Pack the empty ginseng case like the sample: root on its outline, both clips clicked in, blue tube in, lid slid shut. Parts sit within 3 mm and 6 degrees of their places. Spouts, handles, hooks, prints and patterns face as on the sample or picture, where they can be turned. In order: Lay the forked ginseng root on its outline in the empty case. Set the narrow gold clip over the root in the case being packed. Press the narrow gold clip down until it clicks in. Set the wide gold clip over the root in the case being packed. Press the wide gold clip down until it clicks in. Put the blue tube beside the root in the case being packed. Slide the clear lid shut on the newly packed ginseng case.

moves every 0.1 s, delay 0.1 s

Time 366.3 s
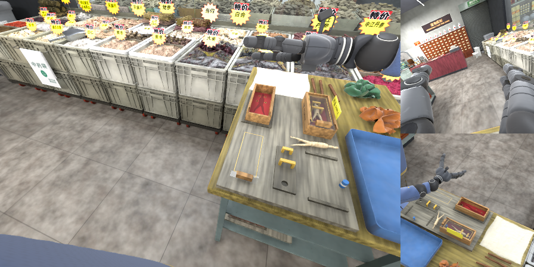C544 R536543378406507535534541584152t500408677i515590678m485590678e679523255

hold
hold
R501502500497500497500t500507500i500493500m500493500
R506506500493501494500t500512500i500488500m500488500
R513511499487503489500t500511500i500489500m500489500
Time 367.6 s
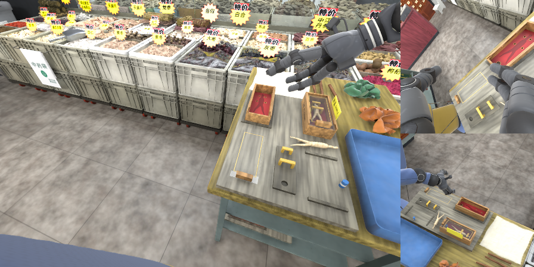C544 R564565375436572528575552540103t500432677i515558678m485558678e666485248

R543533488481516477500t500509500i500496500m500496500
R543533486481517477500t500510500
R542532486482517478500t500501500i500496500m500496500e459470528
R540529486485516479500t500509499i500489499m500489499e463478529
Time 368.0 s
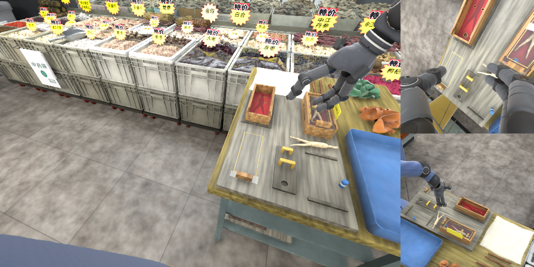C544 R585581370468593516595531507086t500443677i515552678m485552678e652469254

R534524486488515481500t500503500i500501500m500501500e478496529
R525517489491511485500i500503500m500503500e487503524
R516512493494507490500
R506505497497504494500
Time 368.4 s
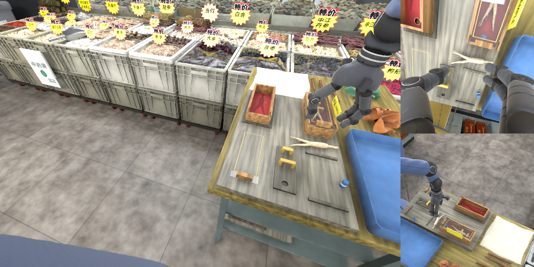C544 R601591364495600503598506482079t500448677i515549678m485549678e643465263

hold
hold
hold
hold
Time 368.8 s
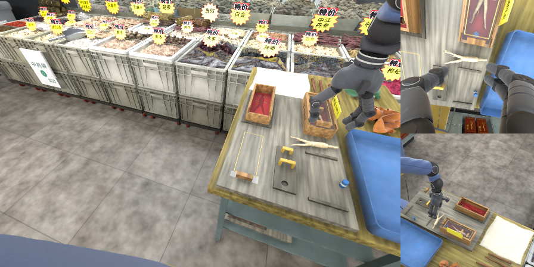C544 R603593364500600500598500479081t500448677i515551678m485551678e640464266

R497499499
R497499499
hold
hold
R499508501
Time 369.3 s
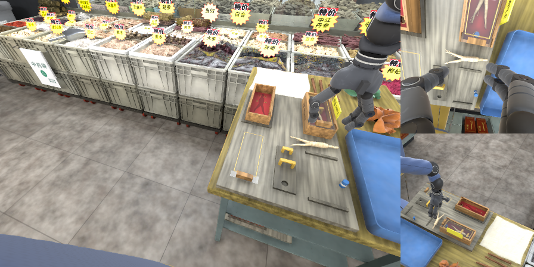C544 R603593363500600500598500479081t500448677i515551678m485551678e640464266

R500518502
R501525502e511520512
R501527501e519530512
R500529500e518530512
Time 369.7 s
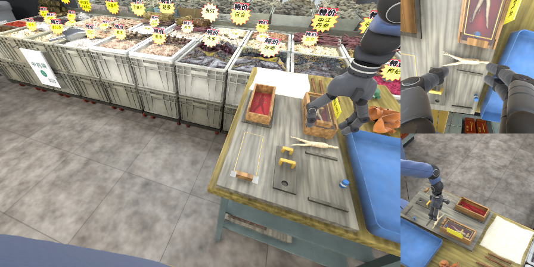C544 R603600364500600500598500479081t500448677i515551678m485551678e642469269

R499528500
R498525500
R498521499
R499512499500500500500
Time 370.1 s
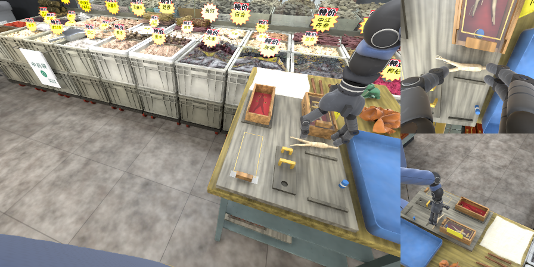C544 R603615364500600500598500479081t500448677i515551678m485551678e648481275

hold
hold
hold
hold
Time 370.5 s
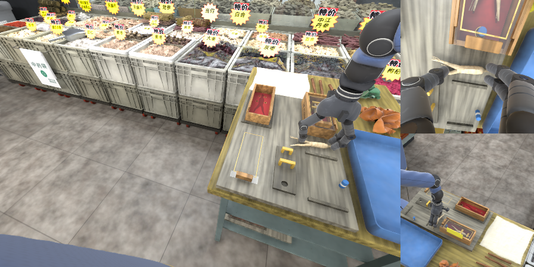C544 R604617364500600500598500479081t500448677i515551678m485551678e648481275

hold
hold
R499498500
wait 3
R498503499t500508500i500492500m500492500
R498506499t500512500i500488500m500488500
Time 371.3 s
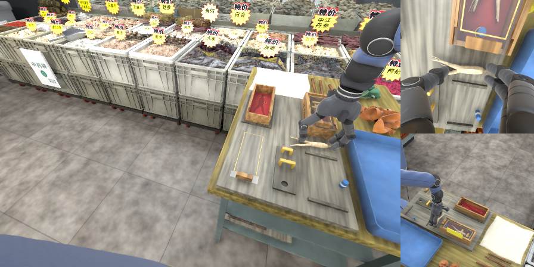C544 R604616364500600500598500479081t500448677i515551678m485551678e648481275

R498505500t500512500i500488500m500488500
Rt500512500i500488500m500488500
Rt500503499i500499500m500499500
Rt500507498i500496499m500496499
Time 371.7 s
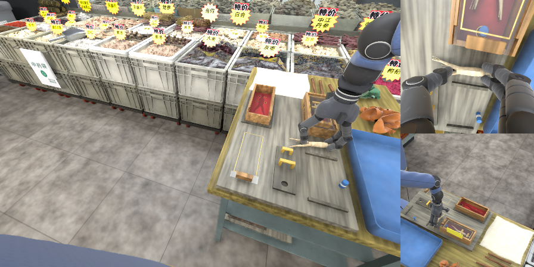C544 R603618364500600500598500479063t500456677i515541678m485542678e648482276

Rt500511497i500493498m500493498
R499499499
R499497499t500512498i500491499m500491499
R499494500
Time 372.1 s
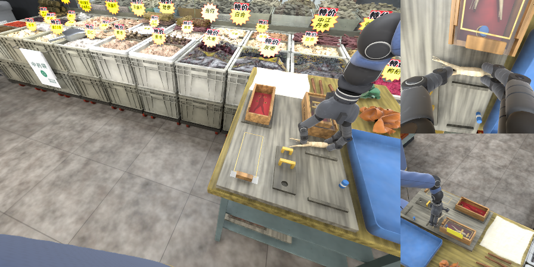C544 R603618364500600500598500479062t500457676i515541678m485541678e648482276

R499488500
R499482500
R498470500
R497459501500504500500e491481490
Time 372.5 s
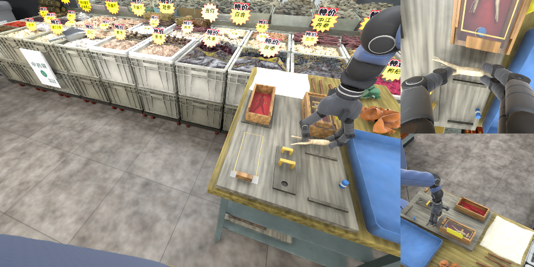C544 R603614364500600500598500479062t500457676i515541678m485541678e648480274

R495458506499515500500
R492465512499526500500
R491480517499533500500
R490493518499537500500
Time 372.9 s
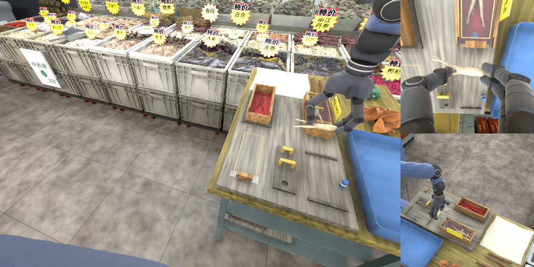C544 R601596368499600500588500452061t500457676i515541678m485541678e644474273

R490499518499538500500e496513520
R489499518499538499500e495512519
R488498517499539499500e495514520
R489499517500539499500e496516519
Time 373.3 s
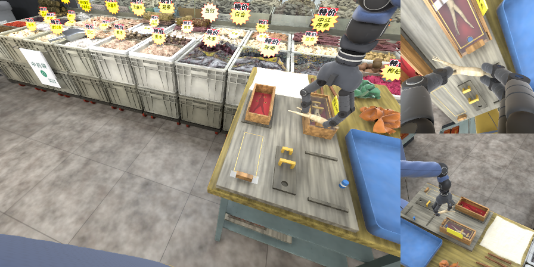C544 R598596375499600498553499415061t500457676i515541678m485541678e642478279

R490499518500539499500e496516518
R489499518499539499500e488507518
R489498518499538499500e484500517
R489498518500538499500e488506517
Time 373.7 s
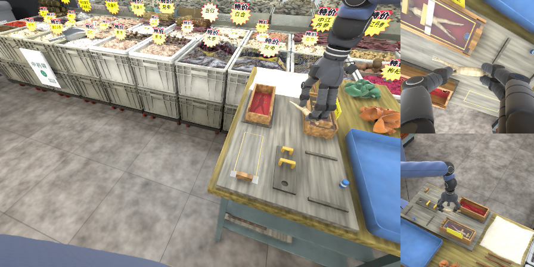C544 R593596384499600498488497401061t500457676i515541678m485541678e636482288

R489499518500539499500e486504516
R490500517499539499500e483503517
R489498518499538499500e487508517
R489499518500538499500e484504516
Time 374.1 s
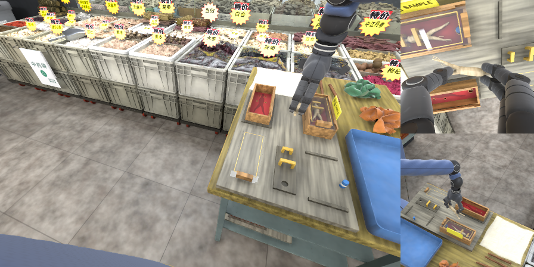C544 R589596391499600497440497420061t500457676i515541678m485541678e631482293

R490499518500539499500e484504516
R489498517499539499500e482504517
R490499517499538499500e482505517
R489498518499538498500e480503516
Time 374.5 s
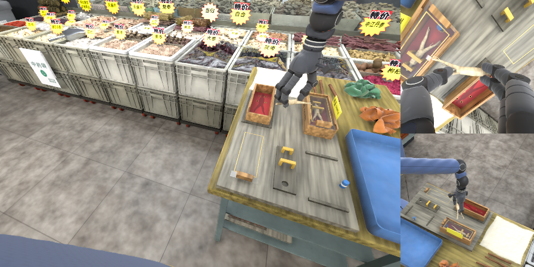C544 R584596399498600496405497468061t500457676i515541678m485541678e624484300

R489499518499539498500e480505517
R489499518499539498500e482509517
R490499517499538498500e480508516
R490499517500538498500e480507516
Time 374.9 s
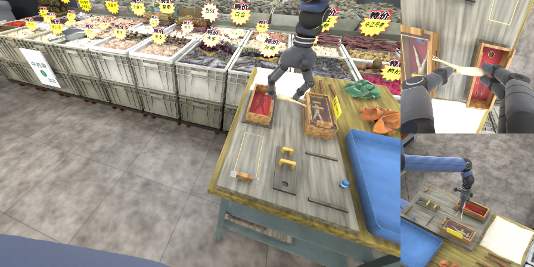C544 R580596407498600495404500527061t500457676i515541678m485541678e615486307

R489498517500538498500e479506516
R489499518499539498500e478510517
R489499518499539498500e476510517
R489499518499538498500e474507516
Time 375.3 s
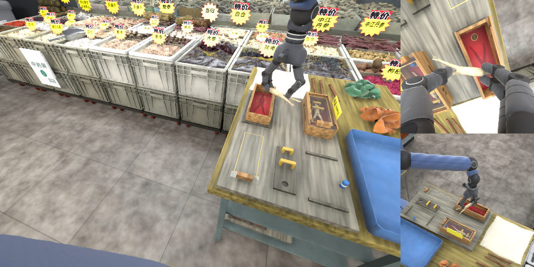C544 R575596416498600494442504581061t500457676i515541678m485541678e603488314

R490498518499538498500e474509516
R489498517499539498500e474512517
R490500517499538498500e475515517
R490500516499535497500e475515516
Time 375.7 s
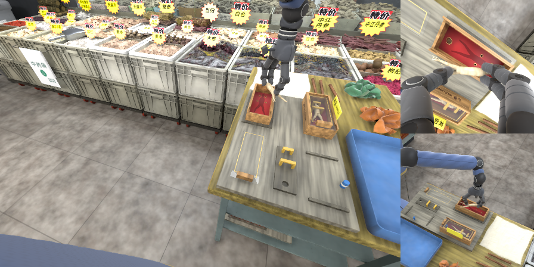C544 R571596424498600493497507600061t500457676i515540678m485541678e592492320

R492504512500527498500e481512513
R495506507500517499500e488511509
R498503502500508499500
R499500500
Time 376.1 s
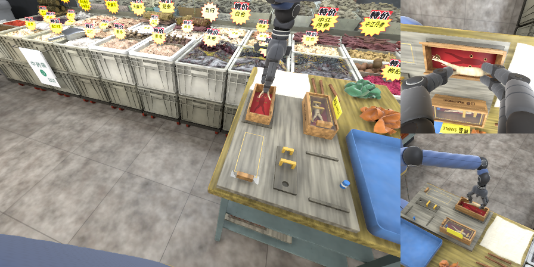C544 R568597428497600493531508595061t500457676i515540678m485541678e587495323

hold
hold
hold
hold
R499499498
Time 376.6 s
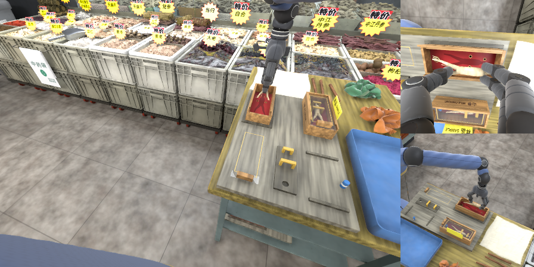C544 R568598429498600493533507594061t500457676i515540678m485541678e586495323

hold
hold
hold
R499508498
R499517498500499501500
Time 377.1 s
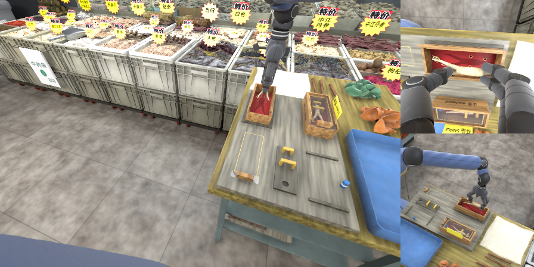C544 R568598428498600493533507594061t500457676i515540678m485541678e587495323

R499523499
R500524499
R499522499
R499518499
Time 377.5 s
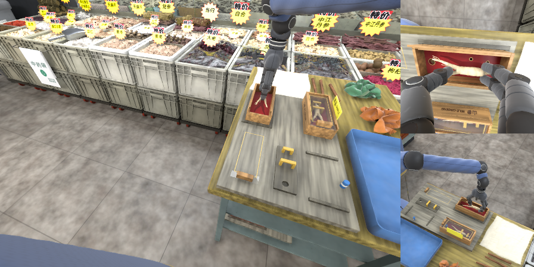C544 R568609428497600493532508594061t500457676i515540678m485541678e591502325

R499512499
R499508499
hold
hold
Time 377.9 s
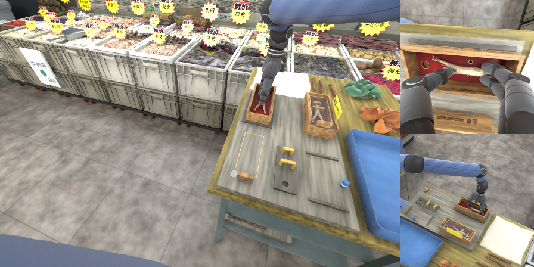C544 R568614428497600493532508594061t500457676i515540678m485541678e592504326

R499499499
hold
Ri500493499
R499498499501500499500t500508498i500496499m500496499
R499498499502500499500t500500499i500502500m500502500
R499498499502500499500t500495500i500506500m500506500
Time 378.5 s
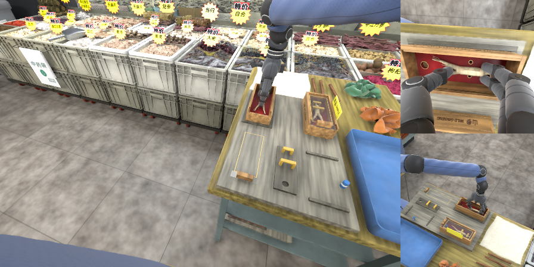C544 R568614428498600494532507594062t500457676i515541678m485541678e594504325

R499497498502500499500t500493500i500507500m500506500
R499495499t500494501m500505500e501497498
R500492499t500497500i500502500e496496500
R499487499m500501500
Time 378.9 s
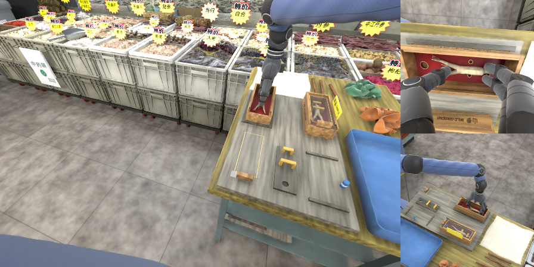C544 R568613428499600496532504595073t500451676i515547678m485547678e595502324

R500482499t500501500
R502474496t500501500
R504471493
R504475492500501500500
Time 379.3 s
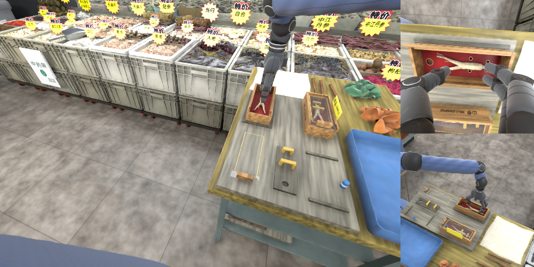C544 R569606427499600496532504595074t500451676i515547678m485547678e594498322

R504482493
R502491497
R500496499
hold
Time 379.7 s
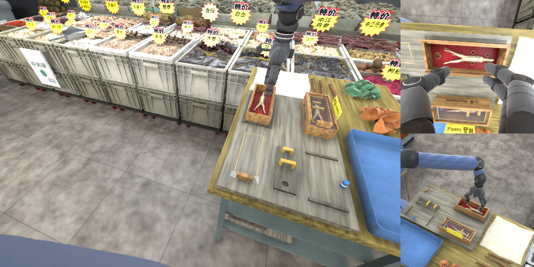C544 R571598425499600496533504594074t500451676i515547678m485547678e596493320

hold
R499499493501493500500t500508500i500492500m500492500
R499499486501484500500t500512500i500488500m500488500e509490491
R500498480501476500500t500512500i500488500m500488500e512483485
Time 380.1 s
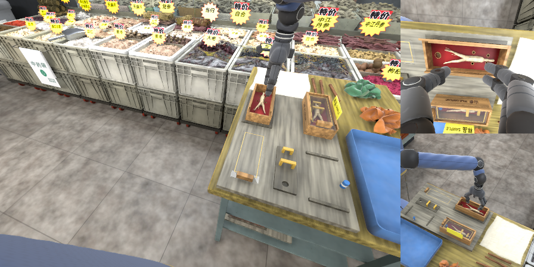C544 R571598424499600497529504596071t500453676i515546678m485546678e598492318

R500498475502470500500t500512500i500488500m500488500e516482483
R500498472502467500500t500512500i500488500m500488500e517481480
R500499472501466500500t500512500i500488500m500488500e515481480
R499499472501466500500t500504500i500497500m500497500e512481481
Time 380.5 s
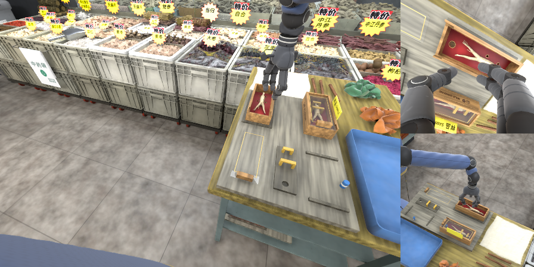C544 R571598414500600499486501599040t500469677i515531678m485531678e604482310

R499499472501466500500t500507498i500494499m500494499e510481481
R499499472501466499500t500503500i500497500m500497500e509482481
R500498473501466499500t500504500i500495500m500496500e507482482
R499499472501466499500t500502500i500498500m500498500e505482482
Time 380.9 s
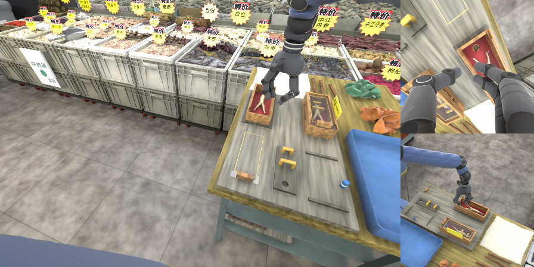C544 R572598402501600502438499578024t500477676i515523678m485523678e609473301

R500499472501466499500t500513496i500489497m500489497e504482481
R499498472500466498500t500502499i500498499m500498499
R500498473500466498500t500508497i500493498m500493498
R500499473501466498500t500493503i500504502m500504502e514494484
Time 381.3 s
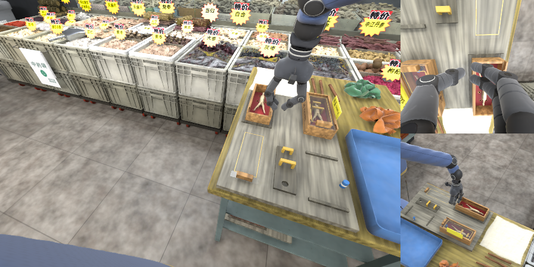C544 R572598390502600504407500536009t500485674i515516676m485516676e611463291

R499499472501466498500e516495483
R500499472500466497500
R499499473500466497500e509493484
R498498473500466497500e516498484
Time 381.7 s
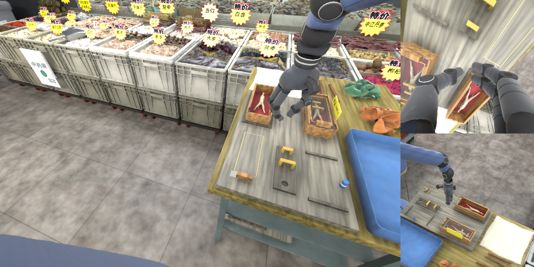C544 R573598377503600507401504483018t500479677i515519678m485520678e615458283

R500499472500466497500
R500499472500466496500
R499499473500466496500e508494484
R499501473500467496500e516501486
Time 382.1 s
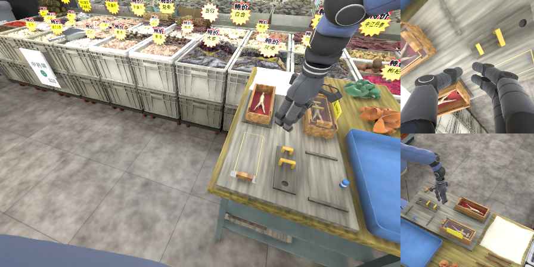C544 R574598365504600509424509436019t500478677i515520678m485520678e620454275

R500504475500469496500e513500488
R499510482500478497500
R498515490499488498500
R499511496499495499500
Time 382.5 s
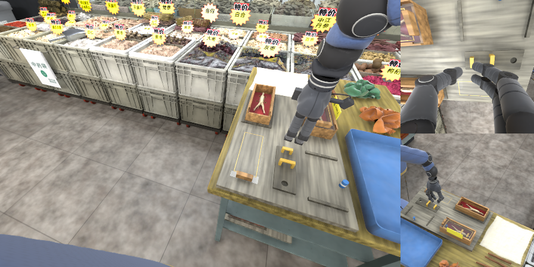C544 R574601355504599512459513410019t500478677i515520678m485520678e624454270

R499503499
hold
hold
hold
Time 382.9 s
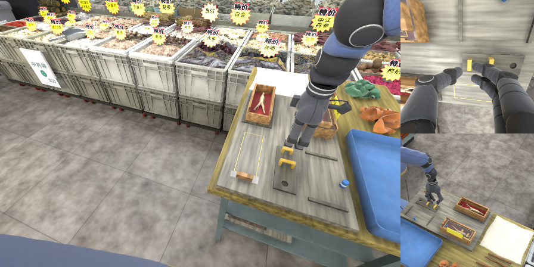C544 R574604354505599511463512408019t500478677i515520678m485520678e625455271

hold
R498499501
hold
hold
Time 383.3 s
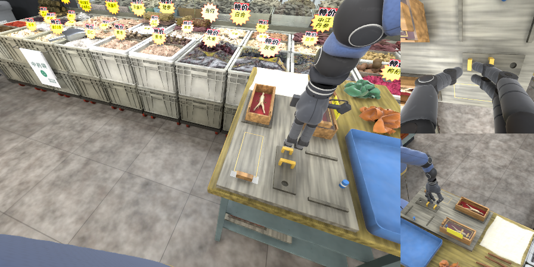C544 R574604354505599511463512408019t500478677i515520678m485520678e625455271

hold
R499509499500498500500
R499518499500496500500e514518511
R499521499e520527513
R499519499e516523512
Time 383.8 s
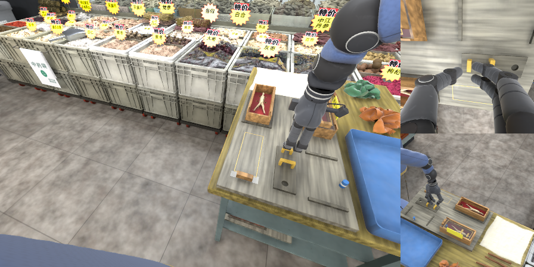C544 R574609354504599511466512407019t500478677i515520678m485520678e629461275

R499514499e507514509
R498508500
R498503500
hold
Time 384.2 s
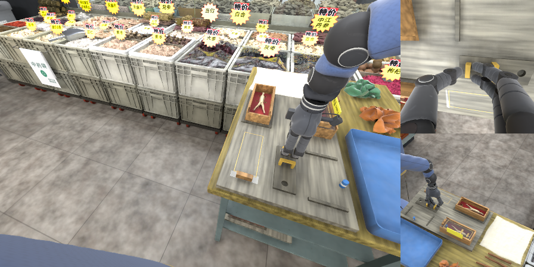C544 R574615354504599511466512407019t500478677i515520678m485520678e630465278

hold
Rt500506500i500495500m500495500
R498500499
Rt500506500i500495500m500495500
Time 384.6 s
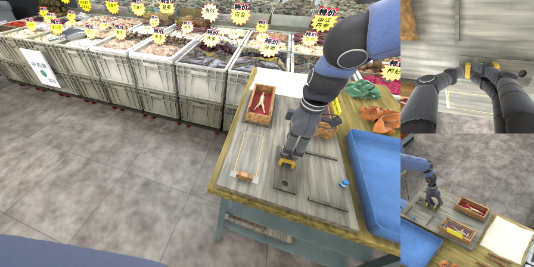C544 R574615354504599511466512407014t500481677i515518678m485518678e630465278

R499499500t500506500i500495500m500495500
Rt500502499i500499499m500499499
Rt500504498i500497499m500497499
Rt500507496i500495497m500495497
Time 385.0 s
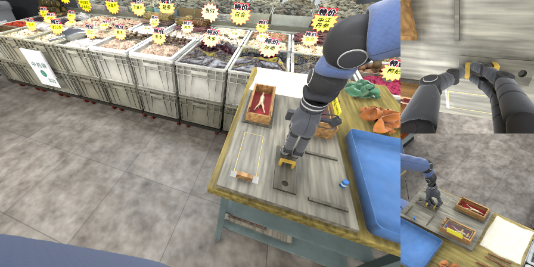C544 R574615354504599511466512407009t500484677i515515678m485516678e631465278

Rt500508497i500494498m500494498
hold
Ri500494498m500494498
hold
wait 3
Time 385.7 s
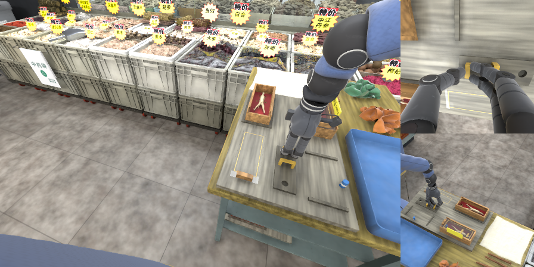C544 R574615354504599511466512407008t500485677i515515678m485515678e631465278

R499497499
R499493499
R498488500
R498485500
R499478503
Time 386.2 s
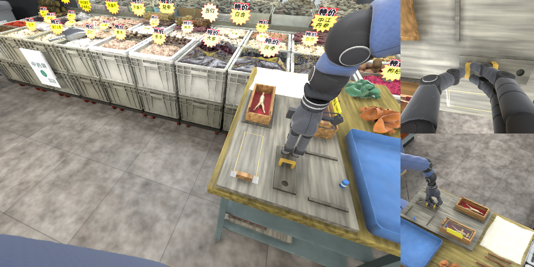C544 R574613354504599511466512407008t500485677i515515678m485515678e630464276

R499468509e494485489
R499467521e488487496
R498475537e485496510
R498487548e484505523
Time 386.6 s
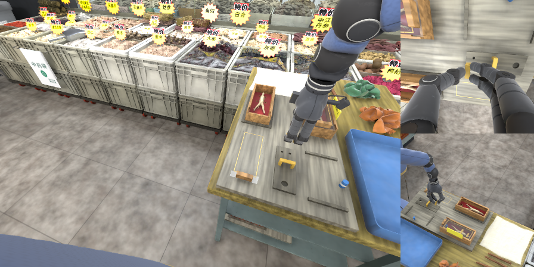C544 R574601359504599512466512407008t500485677i515515678m485515678e627458273

R499495552501499499500e482509529
R499499551e482512530
R499499551e481514530
R499499551e480515531
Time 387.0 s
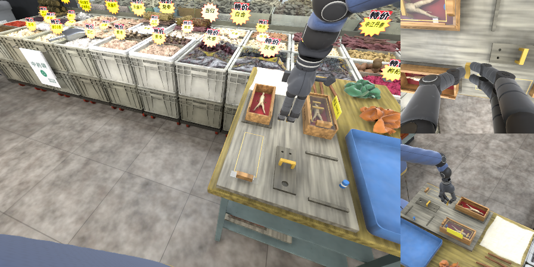C544 R574598381504599511467512406008t500485677i515515678m485515678e619461284

R499499552e479516531
R499499552e477518531
R498500551502500499500e476519531
R498499551e474521531
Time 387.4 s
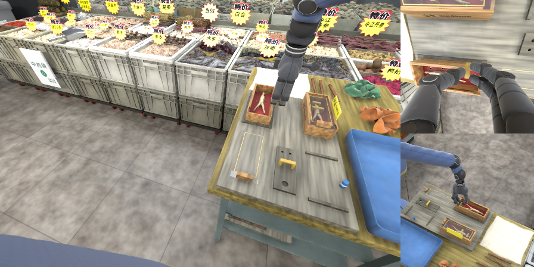C544 R573597407504599511467512406008t500485677i515515678m485515678e605469301

R499499552e478528532
R499500551e482536534
R499502550502500499500e483542535
R499506540e484539530
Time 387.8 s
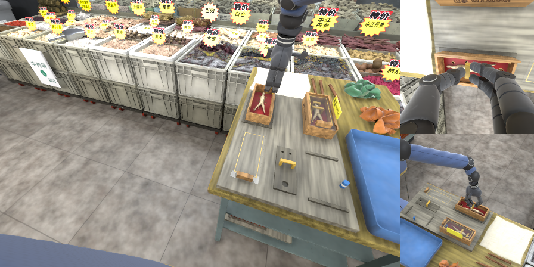C544 R573598427504599512467513406008t500485677i515515678m485515678e597479311

R499511525e491533521
R499509512e498524513
R499504504
hold
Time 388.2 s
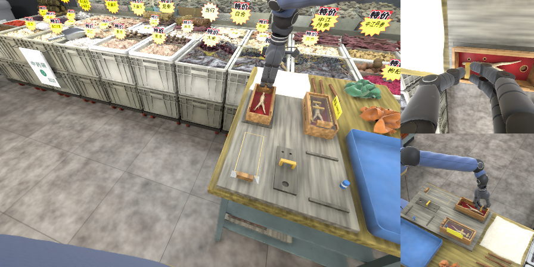C544 R572601439505599513467514407008t500485677i515515678m485515678e593492320

hold
hold
hold
R500500499
hold
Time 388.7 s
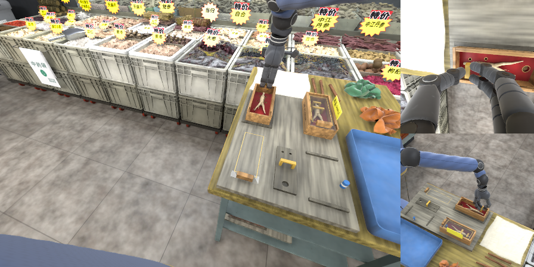C544 R572602440505599514467515407008t500485677i515515678m485515678e593492320

hold
hold
R499507500502500500500
R499516500503499499500
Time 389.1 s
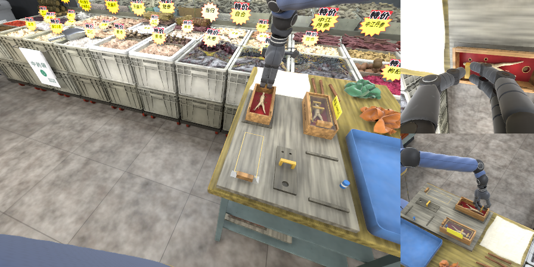C544 R573603440505599515467516407008t500485677i515515678m485515678e594493320

R499519500
R498515500
R498512499
R499508499
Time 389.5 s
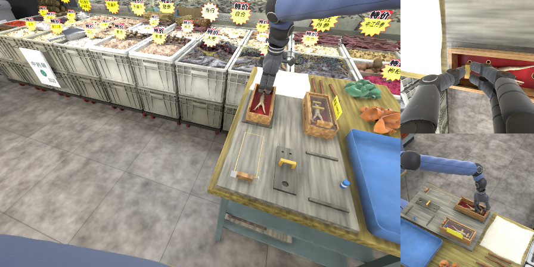C544 R572610440506599516468517407008t500485677i515515678m485515678e596496321

hold
hold
hold
hold
hold
